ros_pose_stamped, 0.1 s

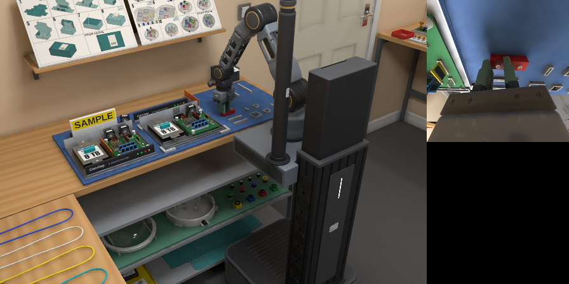R 433 64 905, 0 0 -100, 25 -97 1, 22. Base. Camera -1029 1065 1810, 72 -46 -52, -55 -83 -2
pose: {position: {x: 0.4326, y: 0.0643, z: 0.9050}, orientation: {x: 0.992, y: 0.124, z: 0.001, w: 0.003}}
gripper: {position: 0.0224}
base: {forward: 0.0000, left: 0.0000, turn_left: 0.000}

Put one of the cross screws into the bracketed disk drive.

pose: {position: {x: 0.4326, y: 0.0642, z: 0.9052}, orientation: {x: 0.992, y: 0.124, z: 0.002, w: 0.002}}
gripper: {position: 0.0019}
